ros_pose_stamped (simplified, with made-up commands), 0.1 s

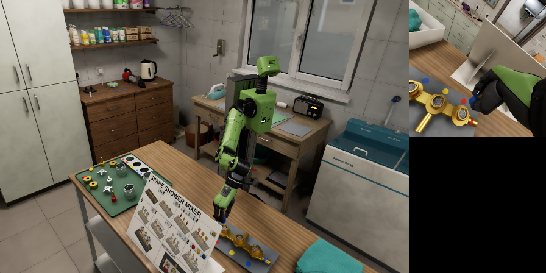R 570 -590 959, 0 0 -100, 28 -96 0, 15, tips 15 30 124, 23 58 125, 6 62 126, -10 44 56. Base. Camera 1228 -1094 1775, -76 45 -47, 50 87 3
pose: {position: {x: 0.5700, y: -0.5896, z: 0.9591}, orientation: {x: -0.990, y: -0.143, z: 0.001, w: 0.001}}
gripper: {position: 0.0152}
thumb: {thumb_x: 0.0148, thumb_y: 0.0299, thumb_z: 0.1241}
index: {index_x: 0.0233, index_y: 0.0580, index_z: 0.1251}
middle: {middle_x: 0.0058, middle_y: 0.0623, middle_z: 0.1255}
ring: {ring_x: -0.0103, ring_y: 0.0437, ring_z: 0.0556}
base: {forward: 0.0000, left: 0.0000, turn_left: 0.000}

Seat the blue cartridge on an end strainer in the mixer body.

pose: {position: {x: 0.5693, y: -0.5895, z: 0.9598}, orientation: {x: -0.990, y: -0.143, z: 0.001, w: 0.000}}
gripper: {position: 0.0001}
thumb: {thumb_x: 0.0148, thumb_y: 0.0479, thumb_z: 0.1181}
index: {index_x: 0.0221, index_y: 0.0516, index_z: 0.1230}
middle: {middle_x: 0.0057, middle_y: 0.0521, middle_z: 0.1214}
base: {forward: 0.0298, left: -0.0004, turn_left: -0.028}
